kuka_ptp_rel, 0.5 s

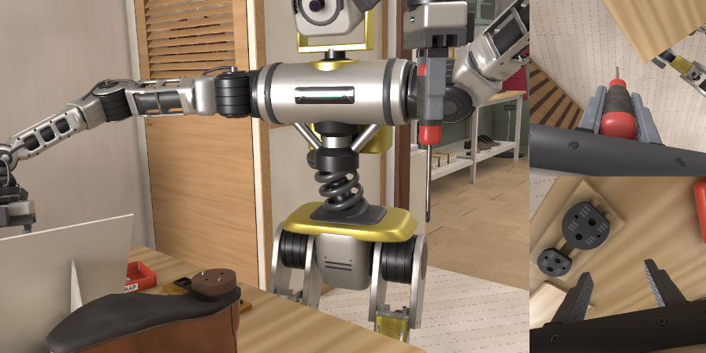R joints 87 83 -109 70 -72 64 -59, 392 -576 96, 15 14 -98, -65 76 1, 64. L joints 149 45 -127 102 -51 93 157, 390 232 406, 0 0 -100, -93 -38 0, 29. Torso joints 431. Base. Camera 1068 325 470, -88 -42 -21, -42 91 -4

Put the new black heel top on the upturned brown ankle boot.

R: PTP_REL {A1 2.15, A2 -12.90, A3 -7.83, A4 -22.26, A5 5.97, A6 -9.41, A7 40.35}
L: PTP_REL {A1 0.07, A2 -0.05, A3 0.05, A4 -0.10, A5 0.08, A6 0.12, A7 -0.02}
L: GRIP(0.2)
SET_torso({t1 -0.9})
